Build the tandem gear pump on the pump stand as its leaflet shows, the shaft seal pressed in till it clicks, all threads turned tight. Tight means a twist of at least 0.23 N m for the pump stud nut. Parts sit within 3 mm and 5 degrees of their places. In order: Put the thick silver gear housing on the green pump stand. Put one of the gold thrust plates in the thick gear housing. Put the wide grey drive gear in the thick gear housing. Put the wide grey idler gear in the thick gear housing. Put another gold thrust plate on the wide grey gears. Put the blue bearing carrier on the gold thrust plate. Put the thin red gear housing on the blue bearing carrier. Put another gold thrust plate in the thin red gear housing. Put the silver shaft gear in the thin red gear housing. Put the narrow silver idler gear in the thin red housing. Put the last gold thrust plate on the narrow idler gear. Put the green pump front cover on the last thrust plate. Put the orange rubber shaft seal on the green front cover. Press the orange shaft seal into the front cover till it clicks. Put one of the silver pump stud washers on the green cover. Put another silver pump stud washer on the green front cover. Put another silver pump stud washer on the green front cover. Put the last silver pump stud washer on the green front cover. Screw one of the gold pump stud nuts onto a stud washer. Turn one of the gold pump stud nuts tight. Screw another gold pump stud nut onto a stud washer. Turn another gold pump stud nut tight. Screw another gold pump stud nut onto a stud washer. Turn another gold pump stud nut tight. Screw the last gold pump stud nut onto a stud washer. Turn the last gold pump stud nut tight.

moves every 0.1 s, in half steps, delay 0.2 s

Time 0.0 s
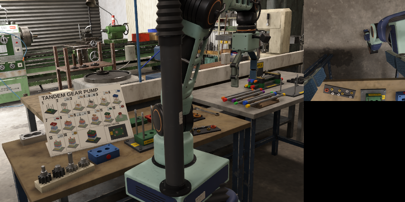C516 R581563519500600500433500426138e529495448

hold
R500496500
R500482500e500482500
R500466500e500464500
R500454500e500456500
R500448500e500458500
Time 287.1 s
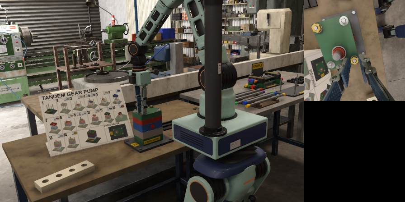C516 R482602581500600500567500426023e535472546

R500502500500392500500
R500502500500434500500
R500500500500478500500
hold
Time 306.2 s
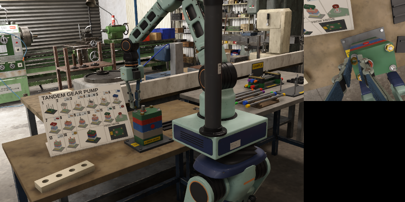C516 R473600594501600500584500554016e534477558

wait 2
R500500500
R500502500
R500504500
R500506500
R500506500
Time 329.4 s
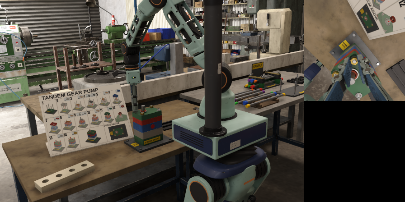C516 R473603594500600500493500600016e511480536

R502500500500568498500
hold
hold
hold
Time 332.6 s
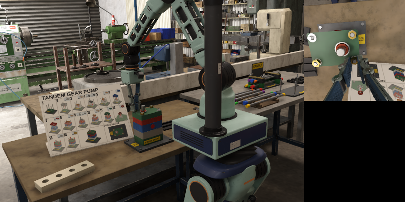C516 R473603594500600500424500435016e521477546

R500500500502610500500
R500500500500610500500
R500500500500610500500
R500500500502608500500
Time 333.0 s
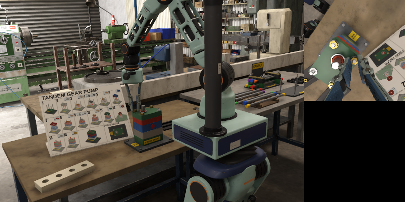C516 R473603594500600500401500512016e518478543

R500500500502610500500
R502500500502606500500
R502500500500608500500
R500500500500608498500
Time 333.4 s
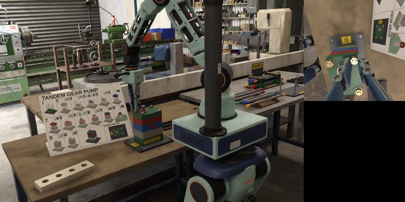C516 R473603594500600500441500581016e514478539

R500500500502608498500
R500500500502604498500e473512471
R502500500502576500500
R502500500502544500500
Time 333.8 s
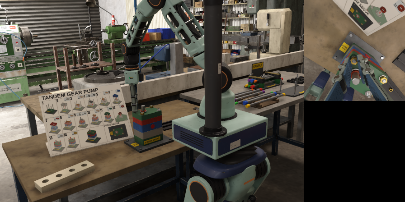C516 R473603594500600500518500598016e509480535

R502500500500530500500
R500500500500526498500
R500500500500516498500
hold
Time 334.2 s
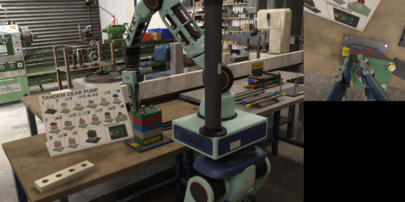C516 R473603594500600500551500586016e506481531

hold
R502498500500490500510
R502496500500474500508
R500496500500438500500
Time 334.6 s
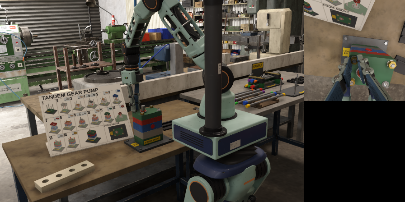C516 R473603594501600500554500584017e506482531

R498498500500402500500
R500500500500388500500
R500500500498386500500
R500500500498382500500
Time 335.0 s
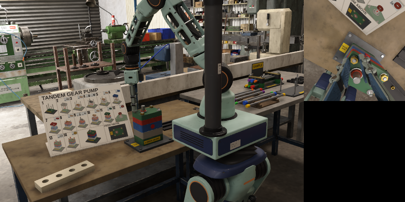C516 R473603594500600501504499600024e509480533

R500500500498382500500
R500500500500384500500
R500500500500386500500
R500500500498386500500
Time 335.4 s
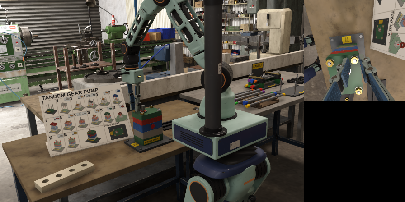C516 R473603594501600500425500566024e514478539

R500498500498386500500
R500500500498384500500
R500500500498382500500
R500502502498384500500
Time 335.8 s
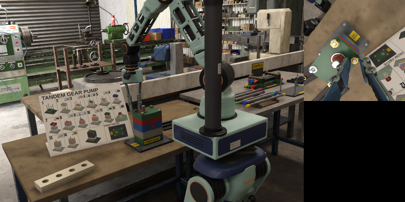C516 R473603594501600500401501486024e518477543

R500504500500394500500
R500504500500432502500
hold
hold
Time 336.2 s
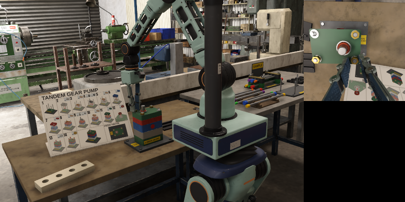C516 R473603594501600501442501419024e522477547

hold
R500500498500510498488
R500500498500520500500
R500500498500532500500
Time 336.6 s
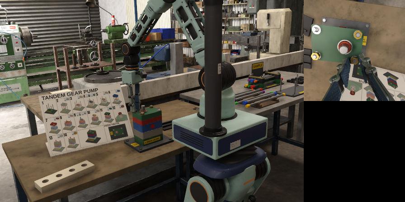C516 R473603594500600500444500417024e522477548

R500500498500542500500
R500500500500546500500
R500500500500546500494
R500500500500546500500
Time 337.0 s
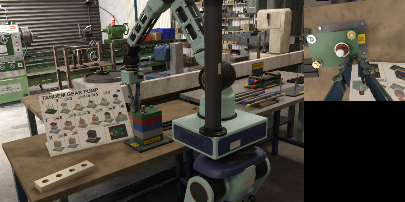C516 R473603594500600500425500434016e521477547

R500500500500544500500
R500500500500532500500
R500500500500490500500
hold
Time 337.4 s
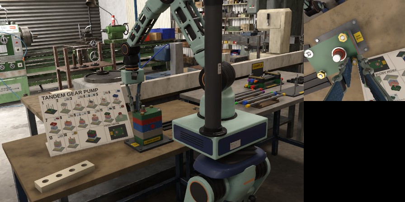C516 R473603594500600500408500461016e520477545

hold
hold
hold
R500500500500508500500
R500500500500516500500
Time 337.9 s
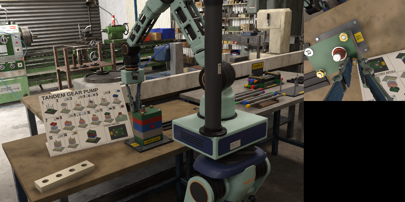C516 R473603594500600500411500455016e520477545

R500500500500518500500
R500500500500514500500
hold
hold
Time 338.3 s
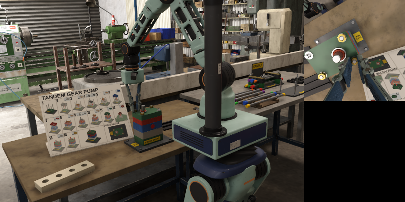C516 R473603594500600500407500463016e520477545

R500500500500504500510
R500500500500504500508
R500500500500502500500
hold
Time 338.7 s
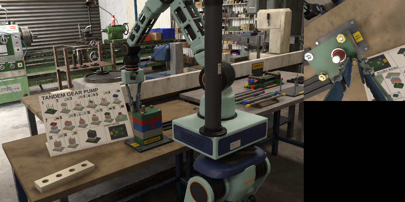C516 R473603594500600500406500465019e520477545

R502500500
R500488500
R502474500
R506454503
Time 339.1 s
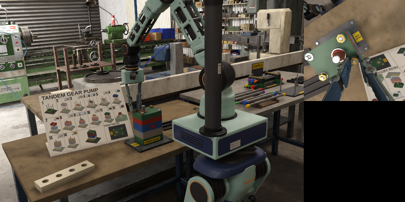C516 R473603594500600500406500465024e520477545

R511440504
R525452508
R534472512
R530490511500498500500
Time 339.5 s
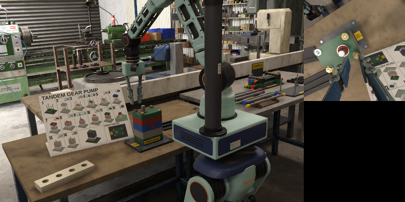C516 R475593594500600500406500465024e524474542

R525498508
R536502512
R557506520
R580516528500498500500
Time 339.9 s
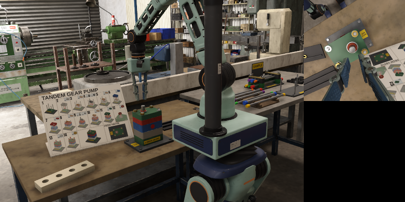C516 R482591597500600500406500465024e529472541

R598530531500496500500
R602544534
R598552533500498498500
R596560533500498498500
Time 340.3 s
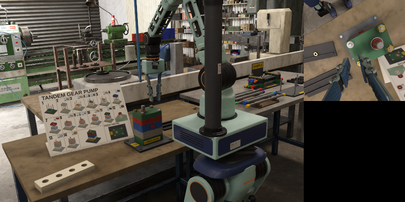C516 R500595603499600500407500463024e534471542

R594562533500496500500
R594564533
R596566533
R592564532500498498500
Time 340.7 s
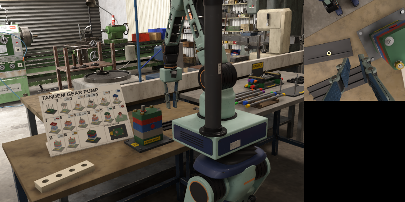C516 R521609610500600500408500461024e536474551

R588568530
R567574524502498500500
R544574514502498500500
R523558506
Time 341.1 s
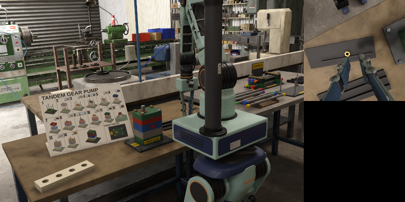C516 R540623617500600499408500460024e540480565

R506536503
R500516500
hold
hold
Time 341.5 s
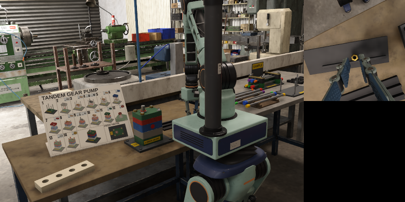C516 R545634618500600500409500459024e542487576

hold
R500510498500500500504
R501520496
R503530496500498500500
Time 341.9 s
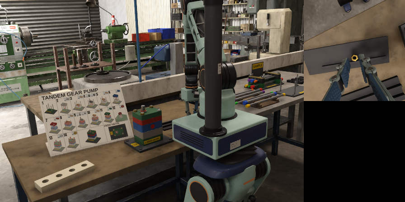C516 R545635618500600500409500459024e542487576

R502534498
R500532498
R500522500
R500510500
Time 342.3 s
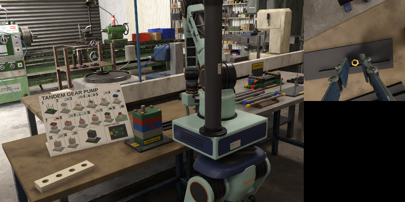C516 R545641617500600500409500458028e542491580

R500502500
hold
hold
R500500500500500500485
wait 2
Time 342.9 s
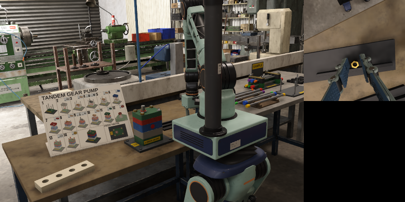C516 R545643617500600500409500458028e543493582

hold
hold
hold
R500494500500500500496
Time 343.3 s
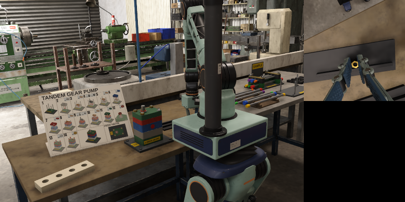C516 R545643617500600500409500458016e543493582

R500482498
R496462497500492500500
R491440494500480500500
R482432489500462500500
R471440483500440500500
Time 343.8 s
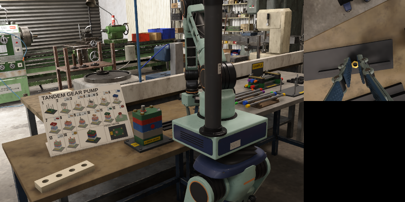C516 R545639617500600500410500457016e543490579

R461450479498424500500
R459456477498418500500
R460460475498414500500
R459460477500414500500
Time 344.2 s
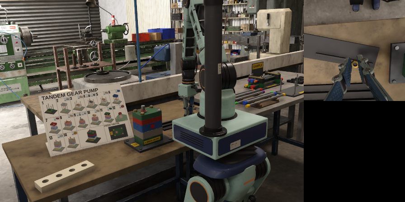C516 R539626614500600501435500424016e544481568

R459460479500416500500
R457460476500416500500
R460460475498416500500e504482464
R459460477498416500500
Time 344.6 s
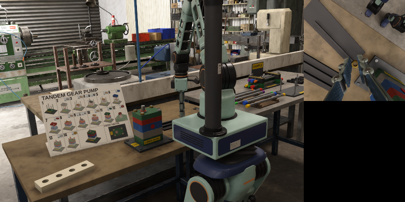C516 R530617608500600501495501400016e546476560

R457460476500416502500
R459460477500416502500
R459460477498416500500
R457460476498414500500
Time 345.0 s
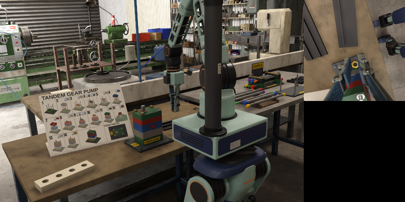C516 R521608603500600501556501417016e548472552

R457460476500416500500
R459460477500416500500
R461464479498422500500
R467468482498430502500
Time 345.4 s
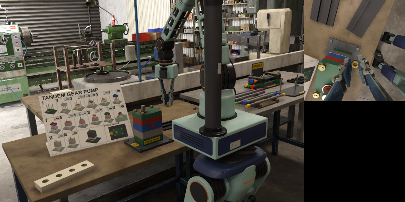C516 R512599598500600501594500467016e549470545

R471484483498440502500
R476508486500450500500
R483526491500466500500
R490530496500484502500
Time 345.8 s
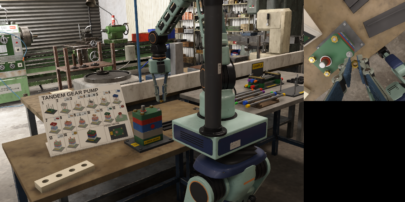C516 R504593593500600500598500520016e549468541

R498522500500496502500
R500512500
hold
hold
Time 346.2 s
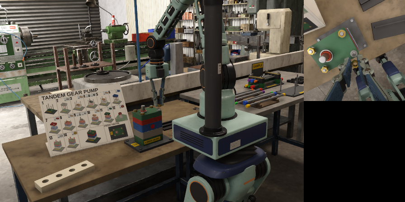C516 R502598592500600500593500536016e548470545

hold
R498500510
R495504519
R493510519
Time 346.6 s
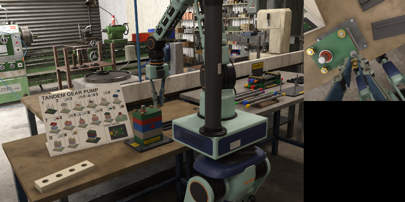C516 R502599592500600500593500536016e548470545

R493512515
R497508506
hold
hold
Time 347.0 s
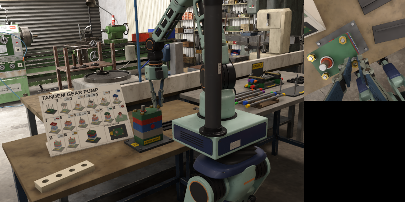C516 R500601596500600500594500535016e547471550

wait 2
R500500502
hold
R502504500
R502506500
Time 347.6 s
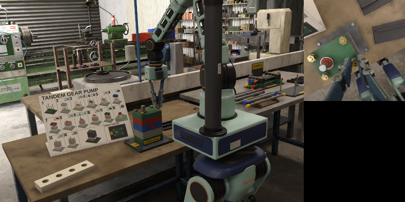C516 R500601596500600500594500535016e547472550

R500508500
R500506500
R500504500
hold
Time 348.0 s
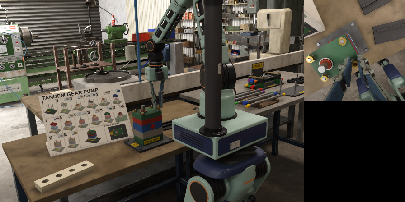C516 R501602596499600500594500535016e547472551

R500500500
R500500500
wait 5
R500500500500500500510
R500500500500500500509
hold
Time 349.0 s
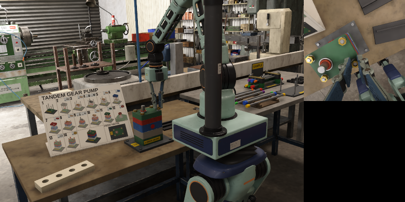C516 R501602596500600500594500535016e546472551

hold
hold
R501500496
R503500492
R504500490500498498500
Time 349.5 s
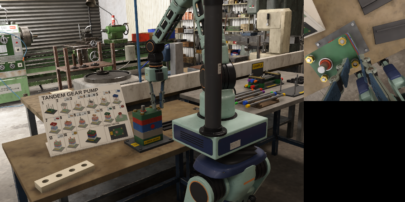C516 R501602596500600500594500535025e546472551

R503500492
hold
hold
R500500500500500500488
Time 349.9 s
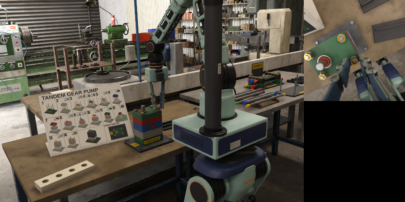C516 R501602595500600500593499536025e546472550

R500500500500506500500
R500500500500518500500
R500500500500544500500
R500502500500574500500
R500502500500590500496
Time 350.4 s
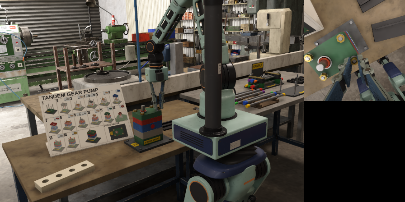C516 R501602594500600500595499531017e546472550

R500504500500594500500
R500504500502596500500
R500502500502596500500
R500502500500596500500
